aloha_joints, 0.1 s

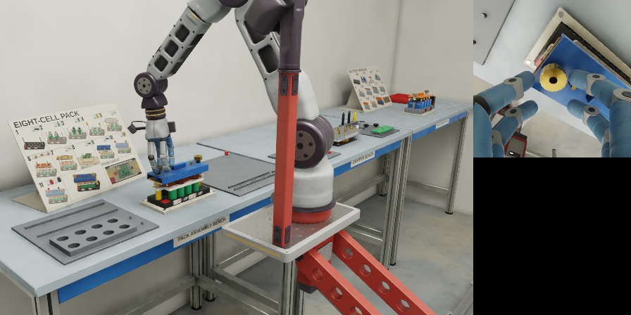R joints -19 22 118 -3 46 73, 683 135 997, -8 -7 -99, 61 -79 0, 35, tips 18 -25 147, 18 25 147, -18 25 146, -18 -25 146. Torso joints 450. Base. Camera -374 989 1430, 64 -72 -29, -74 -67 1
[-0.332, 0.380, 2.063, -0.053, 0.802, 1.280, 0.27, 0.018, -0.025, 0.147, 0.018, 0.025, 0.147, -0.018, 0.025, 0.146, -0.018, -0.025, 0.146, 0.450, 0.000, 0.000, 0.000]

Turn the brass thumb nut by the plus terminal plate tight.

[-0.340, 0.374, 2.073, -0.120, 0.770, 0.832, 0.28, 0.018, -0.025, 0.147, 0.018, 0.025, 0.147, -0.018, 0.025, 0.146, -0.018, -0.025, 0.146, 0.450, 0.000, 0.000, 0.000]
